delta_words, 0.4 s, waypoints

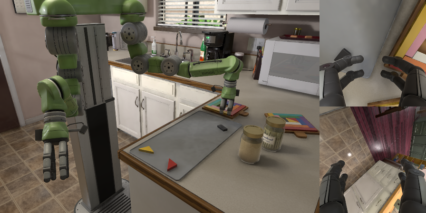R -287 427 489, 15 79 -60, 33 -61 -72, 126, tips 18 -74 147, 18 74 147, -18 74 147, -18 -74 147. L 346 504 1048, 0 100 0, 41 0 91, 38, tips 18 27 131, 18 -27 131, -18 -27 131, -18 26 131. Base. Camera 1517, 0 41 91, 100 0 0

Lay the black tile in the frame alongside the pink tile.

R right 0i500500500m500500500r500500500 L left 24 down 5 near 54 cw 27t500500500i500500500m500500500r500500500 B500500500
